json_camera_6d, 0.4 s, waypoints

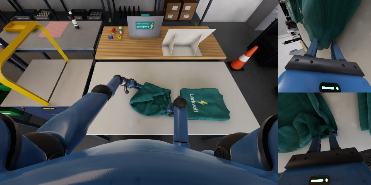R 248 167 844, -1 45 89, 97 24 -11, 30. L 10 -47 959, 82 25 52, -57 19 80, 45. Base. Head 0 60. Camera 846, 0 -50 -87
{"right": {"position": [0.248, 0.167, 0.844], "rotation": [0.261, -0.859, 0.439, 0.965, 0.236, -0.113], "gripper": 0.030}, "left": {"position": [0.010, -0.047, 0.959], "rotation": [-0.103, 0.947, -0.303, -0.568, 0.194, 0.800], "gripper": 0.045}, "base": [0.000, 0.000, 0.000], "head": [0.002, 1.046]}

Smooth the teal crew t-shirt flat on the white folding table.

{"right": {"position": [0.249, 0.169, 0.845], "rotation": [0.259, -0.858, 0.444, 0.966, 0.233, -0.113], "gripper": 0.030}, "left": {"position": [0.011, -0.046, 0.959], "rotation": [-0.104, 0.947, -0.304, -0.570, 0.194, 0.798], "gripper": 0.045}, "base": [0.000, 0.000, 0.000], "head": [0.002, 1.046]}
